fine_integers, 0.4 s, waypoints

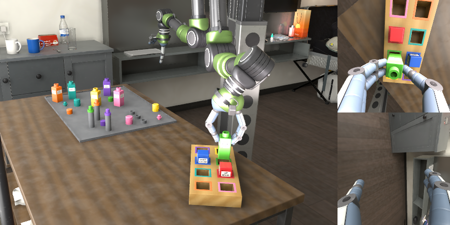R 224 -538 121, 26 -58 -77, 31 -71 63, 126, tips 0 -75 146, 12 74 147, -12 74 147. L 133 671 117, -2 0 -100, 98 -20 -2, 29, tips 0 24 145, 12 -22 147, -12 -22 147. Base. Camera 430 1627 574, -12 -92 -36, -99 12 2
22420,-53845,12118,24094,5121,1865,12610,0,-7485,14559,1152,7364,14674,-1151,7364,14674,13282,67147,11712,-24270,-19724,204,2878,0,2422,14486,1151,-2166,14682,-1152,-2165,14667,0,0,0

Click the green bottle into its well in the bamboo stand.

22453,-53912,12069,24106,5123,1856,12610,0,-7483,14560,1151,7360,14675,-1152,7360,14675,13279,67216,11041,-24229,-19710,242,1365,0,1427,14180,1152,-1373,14425,-1152,-1280,14430,-6,0,-1
